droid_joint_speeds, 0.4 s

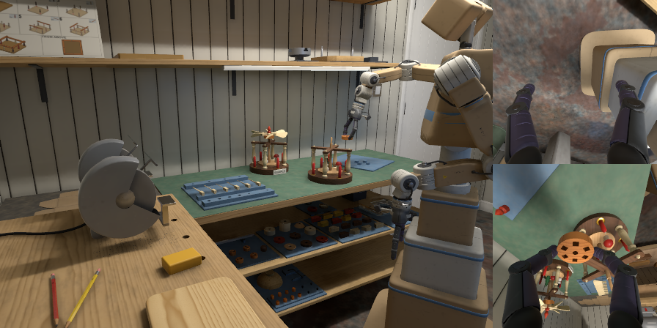R joints 103 43 -111 89 -59 6 9, 493 -292 979, 24 20 -95, -63 78 0, 51, tips 0 -33 146, 0 34 146. L joints -34 -7 0 115 32 -78 55, 130 290 705, 0 0 -100, 0 -100 0, 126, tips 0 75 146, 0 -74 147. Torso joints 557. Base. Camera -5 1439 1263, 53 -81 -24, -84 -55 -1

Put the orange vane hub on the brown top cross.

[0.08, -0.58, 0.14, -0.32, -0.15, 0.18, 0.04, 0.71, 0.000, 0.000, 0.000, 0.000, 0.000, 0.000, 0.00, 0.00, 0.00, 0.00, 0.00, 0.00, 0.00, 0.00, 0.000, 0.000, 0.000, 0.000, 0.000, 0.000, 0.000, 0.000, 0.000, 0.000]
